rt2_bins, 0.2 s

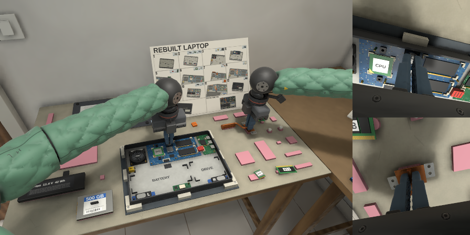R 827 -194 30, 0 0 -100, -100 1 0, 5. L 820 135 43, 0 -1 -100, 0 -100 1, 4. Camera 286 254 635, 72 -20 -66, -26 -97 1

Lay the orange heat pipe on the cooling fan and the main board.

0 128 128 128 128 128 128 255 128 128 124 128 128 128 238
